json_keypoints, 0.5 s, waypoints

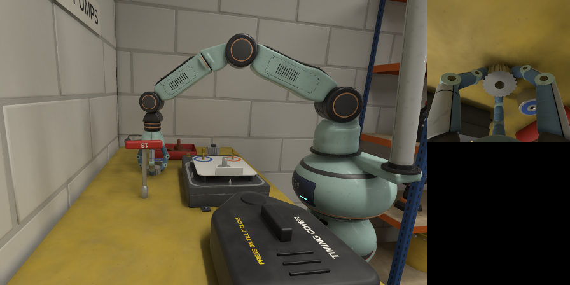R 608 -136 865, 0 0 -100, 1 -100 0, 48, tips 0 -30 145, 29 16 146, -29 17 145. Base. Camera 547 748 1161, -18 -96 -21, -98 17 5
{"arm": {"points": [608.3, -135.7, 985.3, 607.4, -102.1, 865.2, 608.1, -170.4, 865.5], "thumb": [0.0, -30.3, 145.0], "index": [28.6, 16.0, 145.7], "middle": [-28.7, 17.1, 145.5]}, "base": [0.0, 0.0, 0.000]}

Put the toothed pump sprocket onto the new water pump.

{"arm": {"points": [590.6, -120.8, 1174.4, 589.8, -94.5, 1054.2, 590.4, -148.2, 1054.5], "thumb": [0.0, 1.7, 128.1], "index": [-13.6, -7.0, 115.8], "middle": [13.3, -7.5, 116.5]}}
